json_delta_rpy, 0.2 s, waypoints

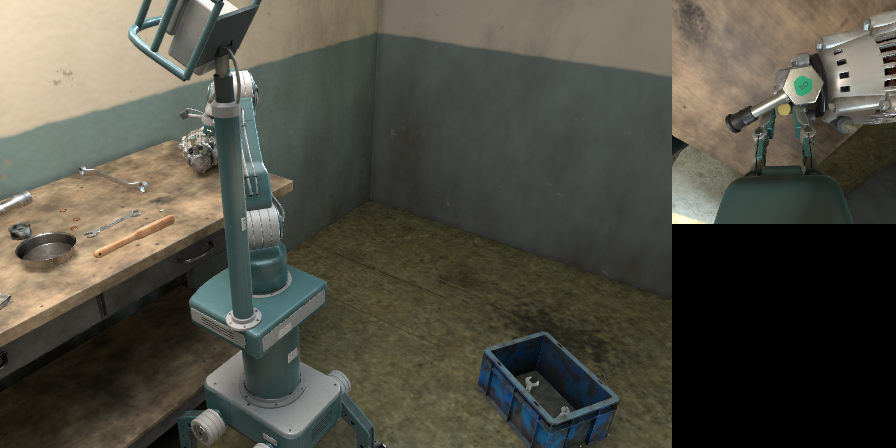R 516 -273 1017, 26 20 -94, 66 -75 2, 20. Base. Camera -893 938 1748, 50 -71 -49, -81 -58 1

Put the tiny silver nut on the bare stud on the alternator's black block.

{"arm": {"position": {"x": -3.4, "y": -2.5, "z": 12.3}}, "base": {"forward": 0.0, "left": -0.1, "turn_left": 0.0}}
